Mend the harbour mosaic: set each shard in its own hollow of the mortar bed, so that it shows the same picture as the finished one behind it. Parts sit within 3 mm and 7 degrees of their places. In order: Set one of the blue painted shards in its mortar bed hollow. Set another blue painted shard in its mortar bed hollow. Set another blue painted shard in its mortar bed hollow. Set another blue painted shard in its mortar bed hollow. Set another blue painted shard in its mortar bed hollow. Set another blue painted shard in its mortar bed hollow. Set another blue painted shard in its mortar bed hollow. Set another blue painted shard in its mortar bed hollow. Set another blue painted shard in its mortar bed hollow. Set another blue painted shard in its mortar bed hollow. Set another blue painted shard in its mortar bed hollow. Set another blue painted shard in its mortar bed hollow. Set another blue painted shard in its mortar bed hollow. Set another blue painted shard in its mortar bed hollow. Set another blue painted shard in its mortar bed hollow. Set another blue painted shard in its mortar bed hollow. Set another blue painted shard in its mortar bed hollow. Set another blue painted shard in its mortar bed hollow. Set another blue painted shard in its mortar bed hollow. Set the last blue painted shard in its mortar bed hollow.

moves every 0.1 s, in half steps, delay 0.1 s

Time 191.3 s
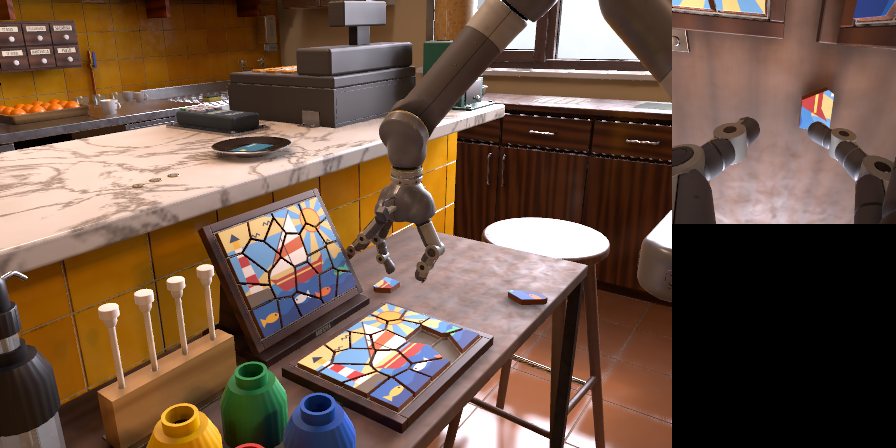C519 R526613515500600500421500562048t500463676i530621660m500535678r470624657e591478487

R473510512
R490506505
Ri500505496
R500500500500500500500
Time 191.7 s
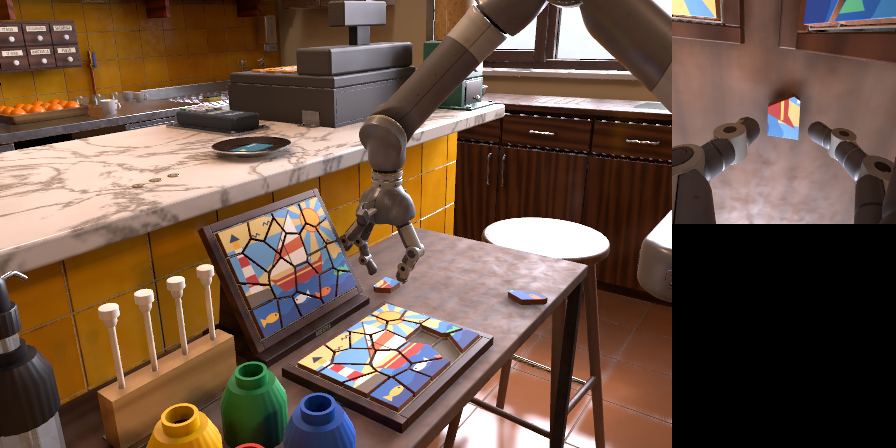C519 R520615518500600500421500561048t500463676i530621660m500535678r470624657e589481488

Ri500503497
hold
R500500498
R500504498
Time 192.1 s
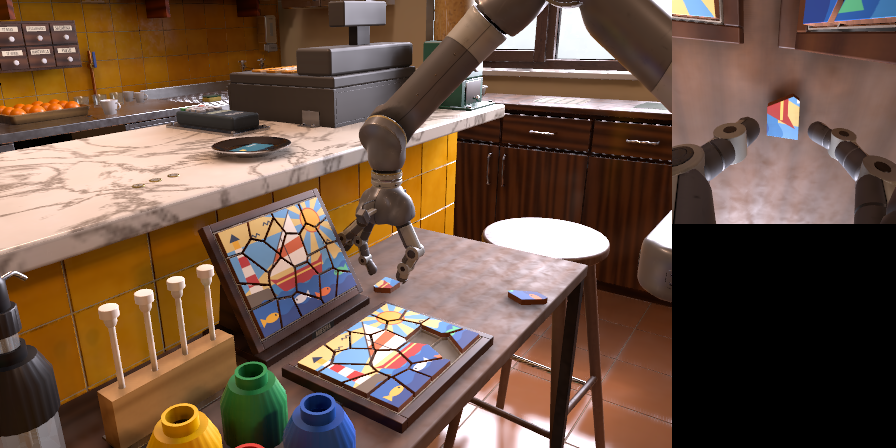C519 R520615517500600500421500561048t500463676i530625657m500535678r470624657e588481488

R500508500
R502514500
R502518500500498500500
R502518500
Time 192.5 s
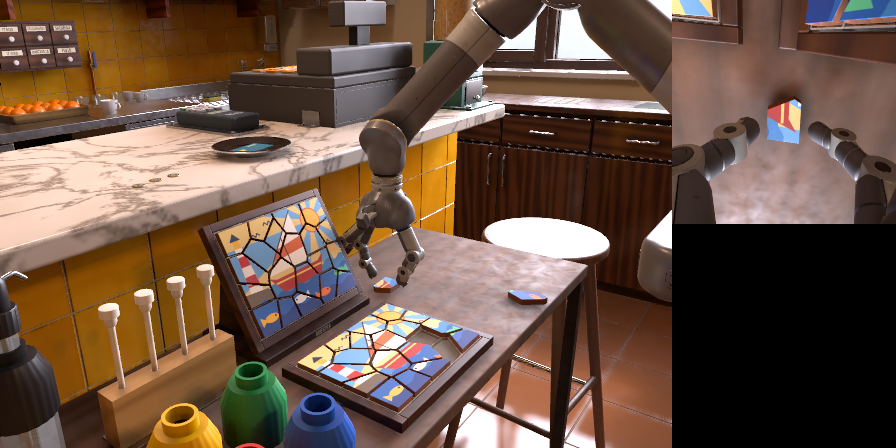C519 R521618517500600500421500561048t500463676i530625657m500535678r470624657e588482488

R500516500t500503500m500497500
R500512500t500502499i500499501m500496499
R500510500t500502500m500498500
Rt500502500m500497500
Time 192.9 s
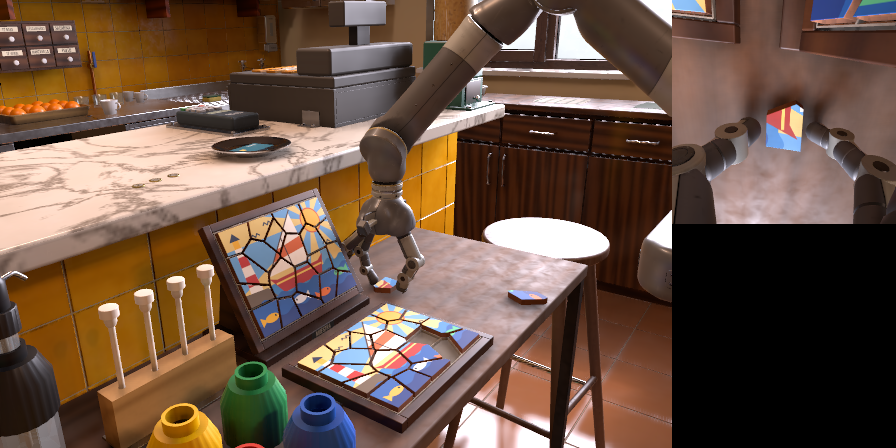C519 R521621517500600500420500560043t500465675i530624657m500532678r470624657e586484489

Rt500504500i500496503m500494499r500497503
Rt500507498i500493506m500489497r500493506
Rt500508498i500492506m500488497
Rt500508499i500492506m500491498r500492506
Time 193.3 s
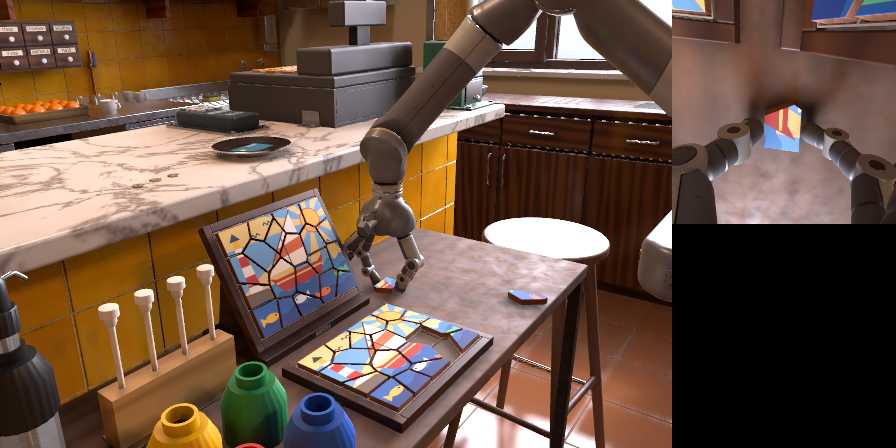C519 R521621517500600500420500560033t500469675i530618662m500525676r470619662e586484489

Rt500507499i500492506r500492506
Rt500508499i500492505r500492506
Ri500492505m500491498r500492505
Ri500492505r500492505
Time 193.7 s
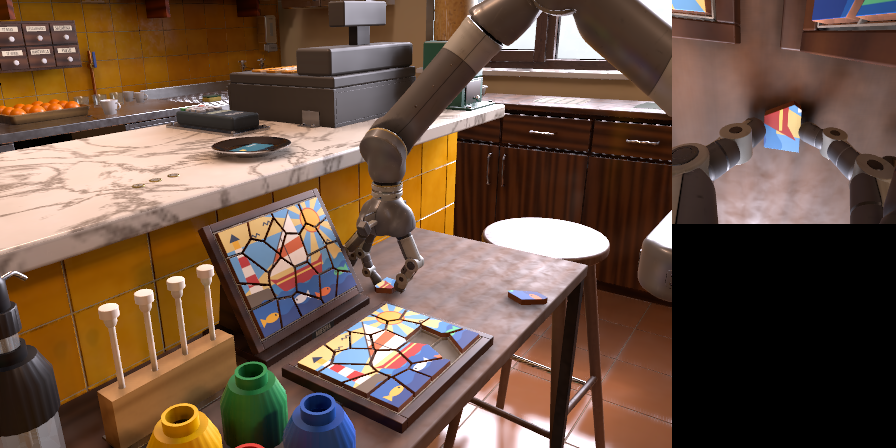C519 R521621517500600500420500560032t500470675i530608669m500525677r470610668e586484489

R500498502i500492505r500492505
R500486502t500508498i500492505r500492505
R500474500i500492504m500490497r500493504
R502466498
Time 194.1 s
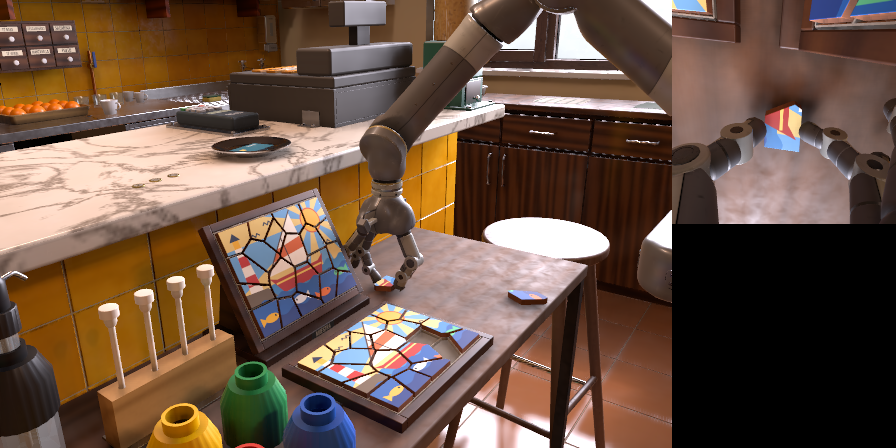C519 R521618517500600500420500560031t500470675i530599674m500525677r470600674e587482488

R508464497
R523466490502500502500i500497501
R542472481504502504500
R561482468504502504500
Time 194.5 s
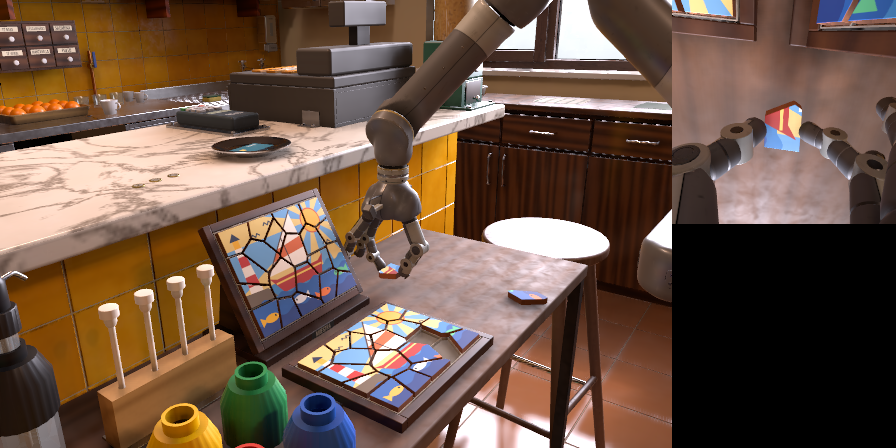C519 R524612516499600501420498561031t500470675i530595676m500525677r470599675e591478486

R572490451504502504500
R576496426504502504500
R562498400506502506500
R525500382506502506500
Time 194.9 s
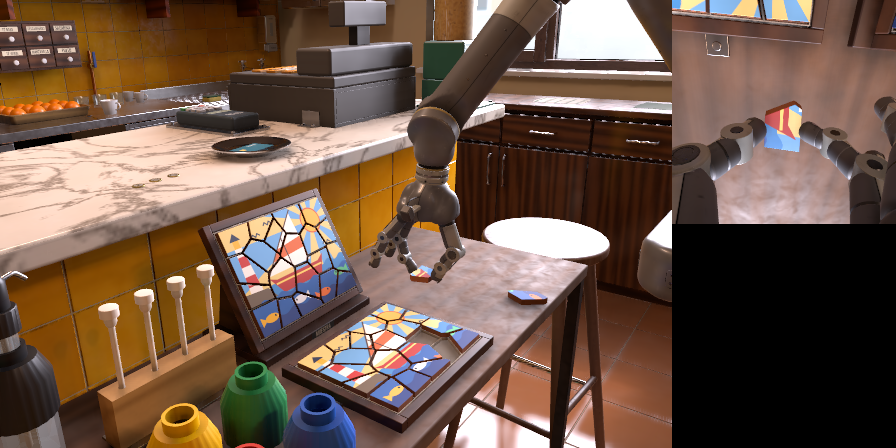C519 R540610499493600505422492562031t500470675i530594676m500525677r470598675e604465475

R485502375506502504500
R459506379506502504500
R452506388504502506500
R461506403504500506500
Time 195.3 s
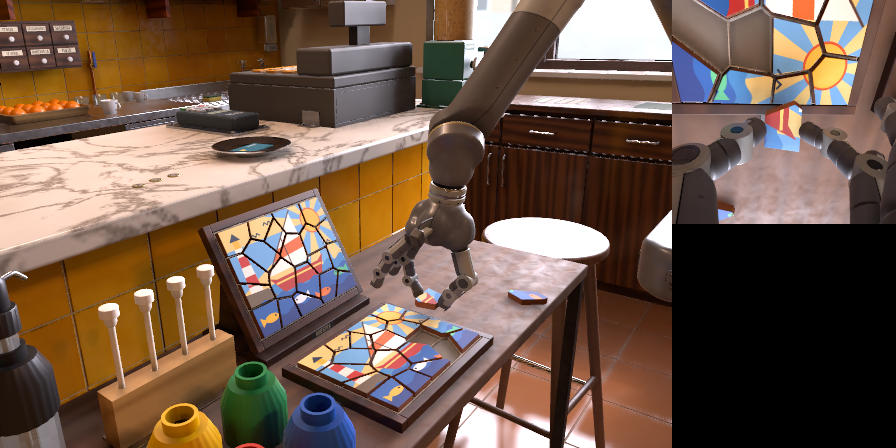C519 R534611473489599510424485563031t500470675i530594676m500525677r470598675e602464460

R476504420504500504500
R491504439502502504500
R497504460502500504500
R501504482
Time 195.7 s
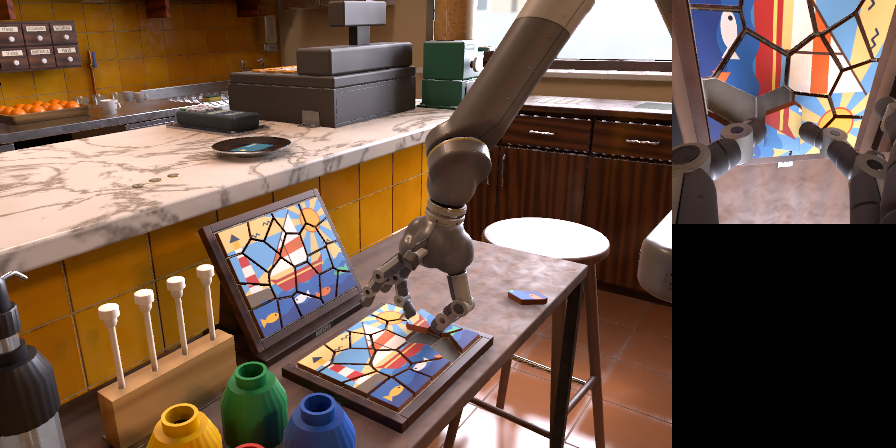C519 R530612459486598512424481563031t500470675i530594676m500525677r470598675e600466451

R500502494
hold
R500500500
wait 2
R502502500500502500500
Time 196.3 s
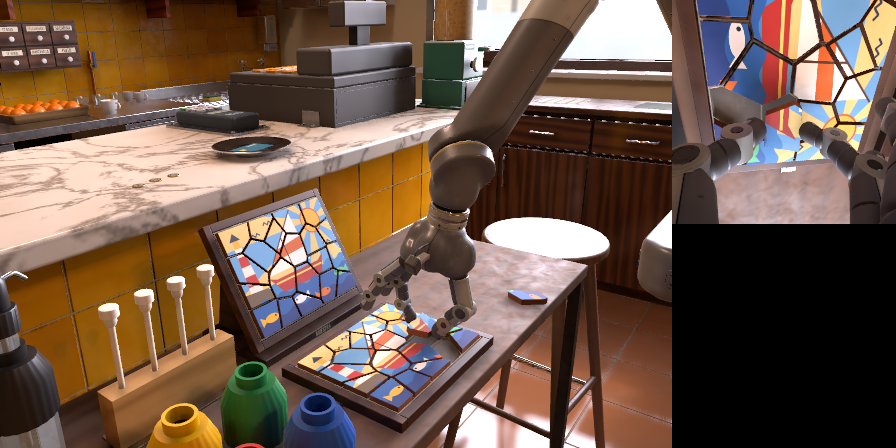C519 R530612459486598512424481562031t500470675i530594676m500525677r470598675e600466450

R504506498
R502510498
R500512500
R500512502
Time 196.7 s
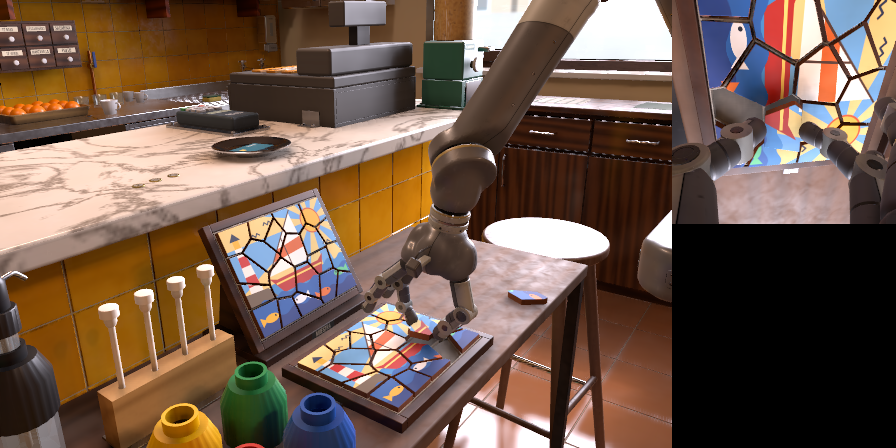C519 R531614458486598512425481563031t500470675i530594676m500525677r470598675e599467450

R502510500
R502508500
R500506500t500505499m500492498r500499500
Rt500502499m500497499
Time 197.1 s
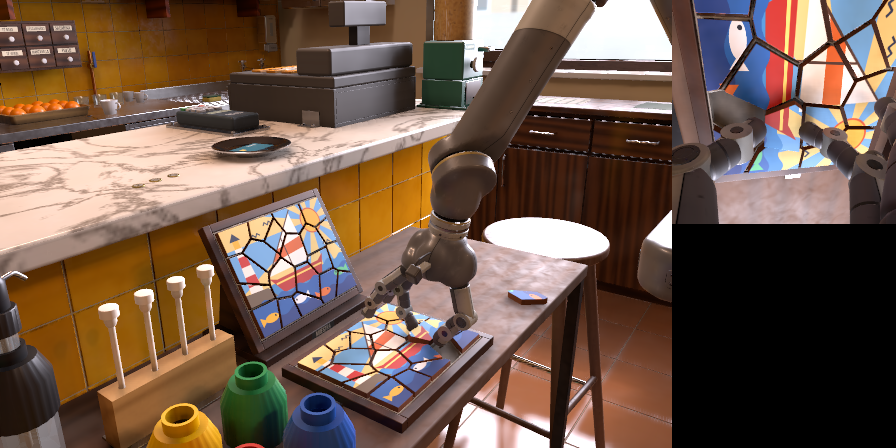C519 R531616458486598512425481563031t500470675i530594676m500525677r470598675e597467449

Rt500499500m500501500r500501500
Rt500498500m500502500r500501500
Rt500497500m500503500
Rt500496500m500503500
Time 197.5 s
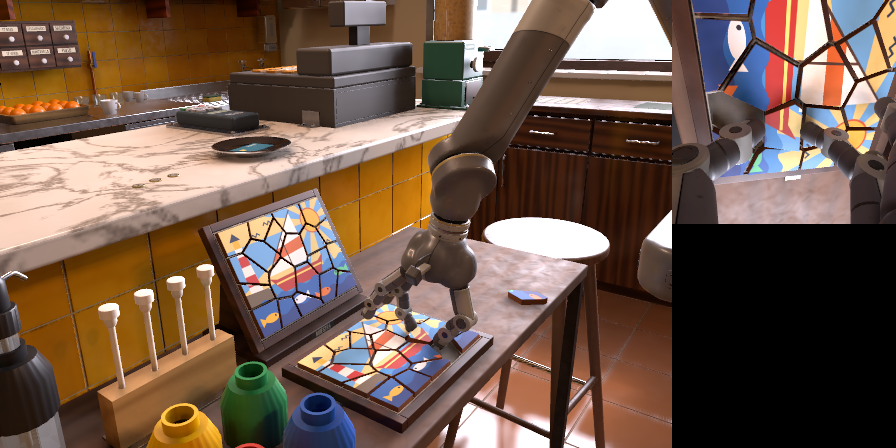C519 R531616458486598512425481563034t500469676i530594676m500527677r470599675e597467449

Rt500498500i500507497m500504500r500506497
Rt500498500
Ri500506497r500505497
hold
